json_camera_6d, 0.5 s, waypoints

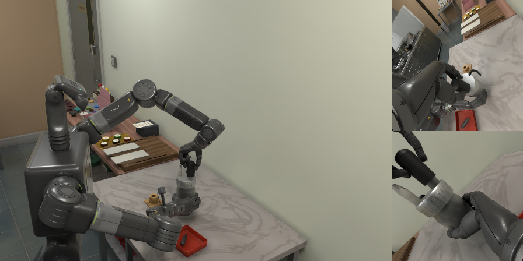R -46 286 1688, 4 -22 98, 100 4 -3, 73, tips 15 3 124, 21 91 125, 4 92 125, -12 93 122, -28 92 108. L -21 148 1613, -3 92 39, 82 24 -52, 32, tips 15 -23 124, 24 -69 126, 6 -70 125, -10 -41 66, -21 -39 59. Base. Camera 1021, 2 -92 -39
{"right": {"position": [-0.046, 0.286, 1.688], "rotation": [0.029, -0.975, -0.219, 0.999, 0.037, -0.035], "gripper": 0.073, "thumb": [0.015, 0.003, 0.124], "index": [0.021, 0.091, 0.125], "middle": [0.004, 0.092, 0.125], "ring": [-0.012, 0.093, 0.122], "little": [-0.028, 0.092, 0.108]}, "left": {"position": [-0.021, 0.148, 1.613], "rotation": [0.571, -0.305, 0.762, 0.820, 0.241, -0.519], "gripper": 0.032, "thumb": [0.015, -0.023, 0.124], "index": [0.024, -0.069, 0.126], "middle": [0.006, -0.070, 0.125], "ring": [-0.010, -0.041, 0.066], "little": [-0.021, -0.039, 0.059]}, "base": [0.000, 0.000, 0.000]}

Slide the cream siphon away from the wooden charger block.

{"right": {"position": [-0.046, 0.287, 1.688], "rotation": [0.032, -0.975, -0.221, 0.999, 0.041, -0.033], "gripper": 0.058, "thumb": [0.014, 0.035, 0.120], "index": [0.021, 0.078, 0.126], "middle": [0.004, 0.082, 0.125], "ring": [-0.012, 0.089, 0.122], "little": [-0.027, 0.090, 0.109]}, "left": {"position": [-0.022, 0.148, 1.613], "rotation": [0.998, 0.001, 0.070, 0.064, 0.388, -0.919], "gripper": 0.014, "thumb": [0.016, -0.032, 0.123], "index": [0.023, -0.063, 0.125], "middle": [0.006, -0.067, 0.125], "ring": [-0.010, -0.041, 0.063], "little": [-0.021, -0.040, 0.057]}, "base": [0.000, 0.000, 0.000]}
